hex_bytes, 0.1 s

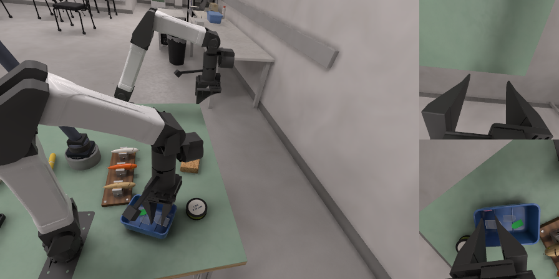R -75 508 265, 0 98 -22, -99 3 17, 24. L -4 459 832, 3 100 -2, -10 2 100, 75. Camera 567, 7 64 76, 99 -11 0

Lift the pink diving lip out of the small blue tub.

7FB8048537E780A7FFAE7800800800800800800000
